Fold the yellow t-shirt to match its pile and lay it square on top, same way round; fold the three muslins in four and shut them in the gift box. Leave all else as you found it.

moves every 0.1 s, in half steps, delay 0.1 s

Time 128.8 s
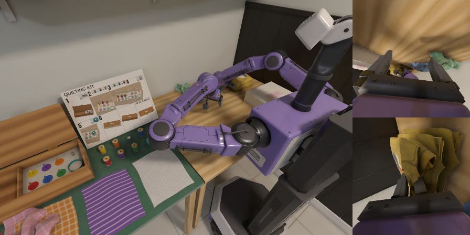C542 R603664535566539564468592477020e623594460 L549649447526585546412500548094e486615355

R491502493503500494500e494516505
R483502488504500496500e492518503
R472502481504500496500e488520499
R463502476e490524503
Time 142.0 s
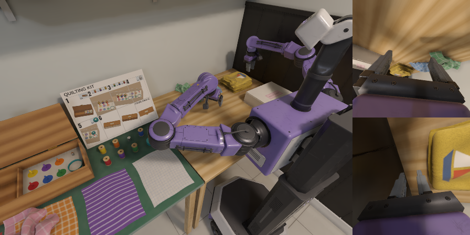C542 R637654556521597513417525450030e671598479 L549649448526585546412500548094e486615355

R440406426490500515500
R441414418490500515500e516454478
R443422416490500517500
R442430414490500517500
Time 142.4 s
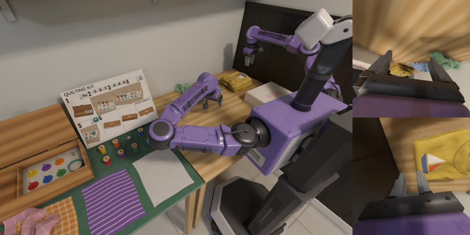C542 R627639546515598509416517449030e671590476 L549649448526585546412500548094e486615355

R445440417490500517500
R450448423490500515500
R466466445491500511500
R482482468
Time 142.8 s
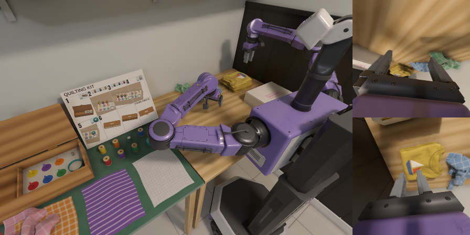C542 R619629533506600505415507448030e675584472 L549649448526585546412500548094e486615355

hold
hold
R500500500
hold
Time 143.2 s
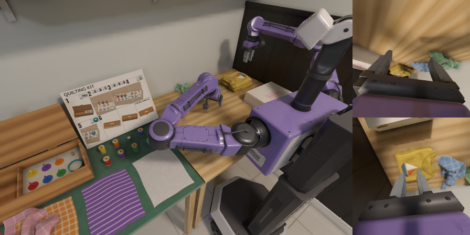C542 R616626529503600502415504448030e675582471 L549649448526585546412500548094e486615355

R489500495500492500500
R474504485500478500500
R457506474498464500500e487508505
R448508469498456500500e483510508
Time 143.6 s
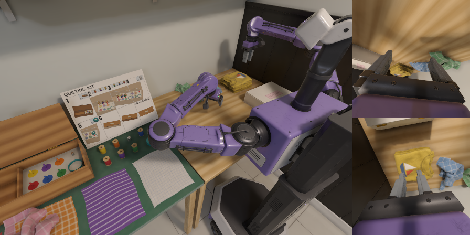C542 R614627528503600502418503443030e675582471 L549649448526585546412500548094e486615355

R446508468498452500500e481512508
R446512470500452500500e481510506
R449514471500452500500e481512506
R451516473500452500500
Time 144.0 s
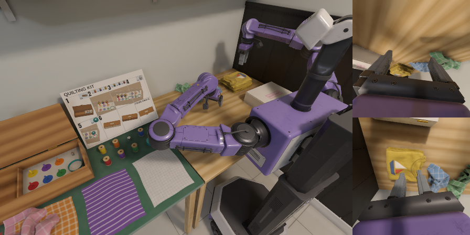C542 R606628523503600502435503424030e672584472 L549649448526585546412500548094e486615355

R453518475498452500500
R455520475498452500500
R457522478498452500500
R460522480500452500500
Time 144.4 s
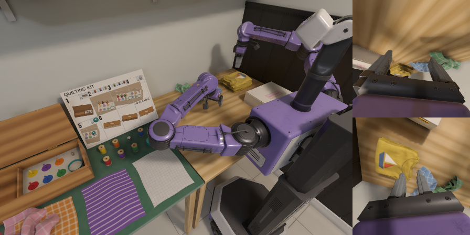C542 R599631519502600502457503410030e668586473 L549649448526585546412500548094e486615355

R462524480500452500500
R464526482498452500500e483524512
R464528484498452502500e485528514
R466532487498452502500
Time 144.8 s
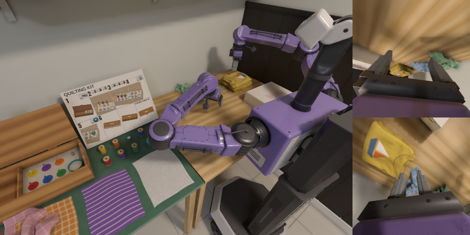C542 R593635516502600502482502402030e665588475 L549649448526585546412500548094e486615355

R469534489500452502500
R471536489500450500500
R473538491500450500500
R475540493500452500500
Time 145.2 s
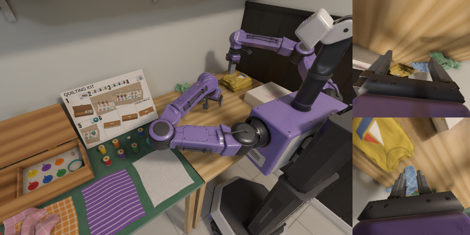C542 R588640515501600502508502400030e663592477 L549649448526585546412500548094e486615355

R475542495498452500500
R477542496498452500500e485538512
R480544498498452500500
R482546500500452500500
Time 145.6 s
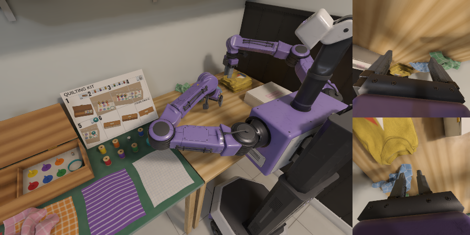C542 R584647514500600501534501406030e660597478 L549649448526585546412500548094e486615355

R484550502500452500500
R486552503500452500500
R488552503498452500500
R491556507498452500500
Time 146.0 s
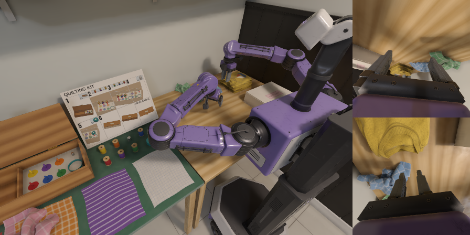C542 R581655514500600501560500420030e657604480 L549649448526585546412500548094e486615355

R491558509500452500500e493548509
R493558511500452502500e497548508
R495550509500460502500
R499532506500474500500
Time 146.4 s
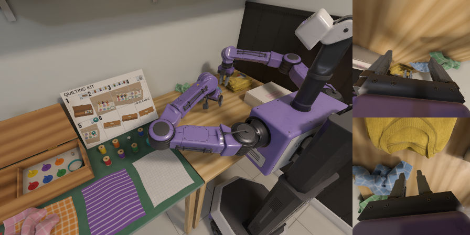C542 R580663515500600500577500436030e656609481 L549649448526585546412500548094e486615355

hold
R500504500500496500500
hold
hold
R498522500
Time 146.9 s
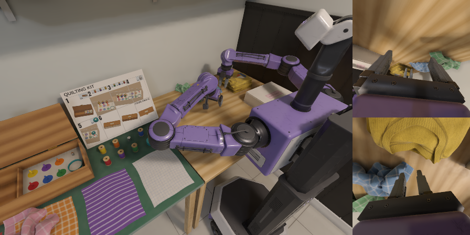C542 R580666516500600500582500443030e656612481 L549649448526585546412500548094e486615355

R496544500
R496560500
R496560500
R500550500
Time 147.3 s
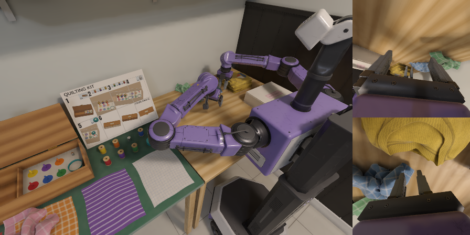C542 R579672516500600500582500443030e656615482 L549649448526585546412500548094e486615355

R500536500
R500522500
hold
hold
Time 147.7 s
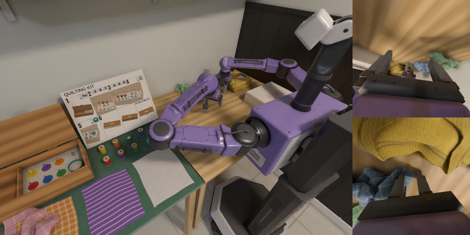C542 R579678516500600500582500443030e655617482 L549649448526585546412500548094e486615355

hold
R500506500500500500494
hold
hold
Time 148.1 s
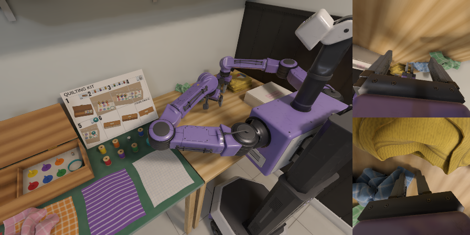C542 R579678516499600501582501443024e656617482 L549649447526585546412500548094e486615355

R502504500498500498494
hold
R502504500498500498494
hold
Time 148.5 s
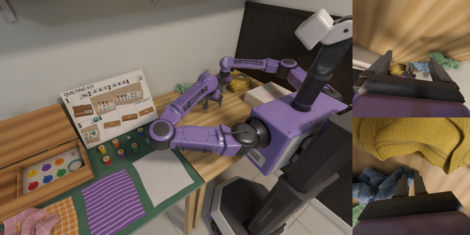C542 R579678516500600500582500443012e656617482 L549649447526585546412500548094e486615355

R500506500500500500496
hold
R500506500500500500497
hold
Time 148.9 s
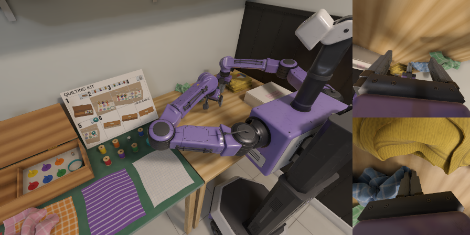C542 R579678516499600500582501443002e655617482 L549649447526585546412500548094e486615355

hold
hold
R502506500500500498497
hold
hold
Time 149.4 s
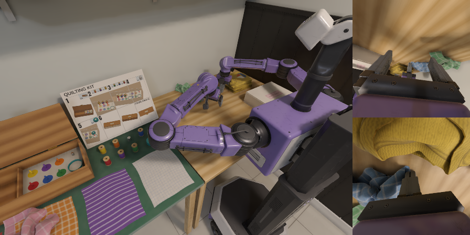C542 R579678516499600500582501443002e656617482 L549649447526585546412500548094e486615355

R502506500498500500504
Re500512502
hold
hold
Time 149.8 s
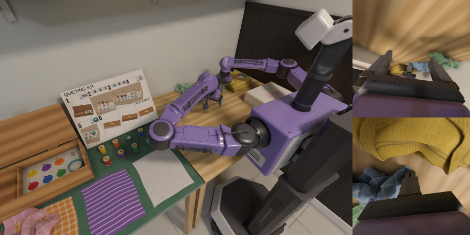C542 R579678516499600500582500443002e656617482 L549649447526585546412500548094e486615355

hold
hold
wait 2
R498478480498502500500 L492498497502502500500
R496450462494504503500 L485496494502504498500
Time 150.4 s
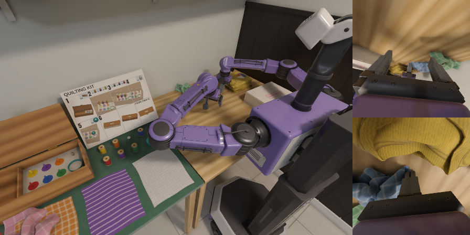C542 R579678516499600500582500443002e656618482 L549649447526585546412500548094e486614355

R491422451492506505500 L479494490504506498500
R490410449489508507500 L476492486504506498500
R489410455487508509500e512462497 L474490487504506498500
R490412463485506510500e508470497 L475492489504508498500
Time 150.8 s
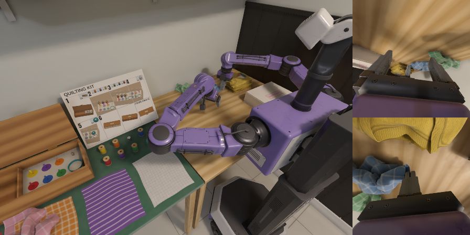C542 R577665508496600495580500440002e658611482 L545648446528583547414500551094e486616349

R489414469485506512500 L475492491504508496500
R489414473485506512500 L475492489504508496500
R489416473485506512500 L475492489504506496500
R489416475485506512500 L475492489504506498500
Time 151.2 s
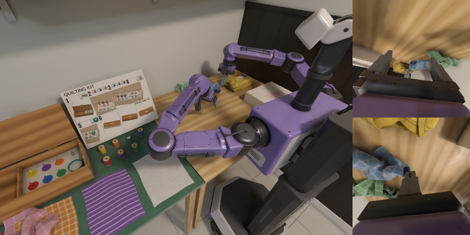C542 R576653504490599489578501437002e659608481 L542646444532582548416501554094e487617345

R489416473485506512500 L475492489504506498500
R487416471485508512500 L475492489506508497500
R489418469485508512500e501478494 L474492487506508497500
R488420467485508514500e507478493 L474492487506508497500
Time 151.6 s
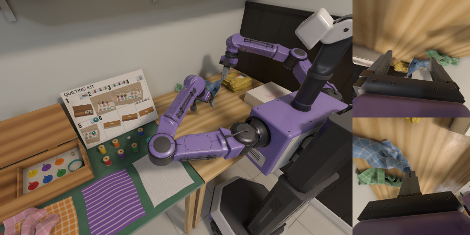C542 R574640500483597482575500434002e660602480 L537645442535580548418501558094e488618340

R488420465485506514500e507480493 L475492489504506496500
R488422463485506514500e505478493 L475492489504506496500
R488420461485506514500 L475492489504506496500
R488422461485508514500 L474492487504508498500
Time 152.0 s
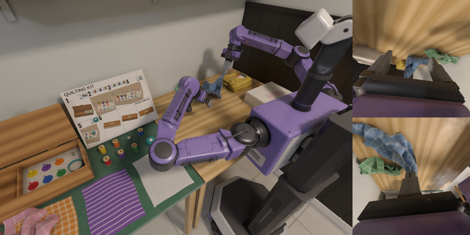C542 R572628494476594475573501432002e661599479 L533644441538578549420501561094e489619336

R488422461485508514500 L475492489504508498500
R488420461485508514500 L475492489504508498500
R488420461485506514500 L475492489504508498500
R488420461485506514500 L475492489504506498500
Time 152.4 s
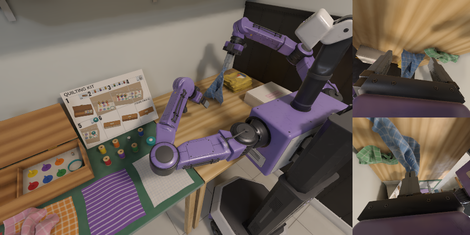C542 R570614487467589468570500428002e662594477 L529642438542576549423501564094e490620331

R486420461485506514500 L474492487504506498500
R486418461487506513500e499480490 L475492489504506498500
R486416461487506513500e497482490 L475492489504508498500
R486416459487506513500 L477492488504508496500
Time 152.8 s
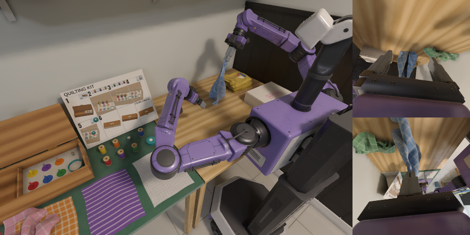C542 R568603482460584464568500426002e662591476 L525641437544575549425501567094e491620329

R484416460487506513500 L474492487504508496500
R484416460488506515500 L474492487504506496500
R482416460488506515500 L474492487504508498500
R482416460488506515500 L475492489504506498500
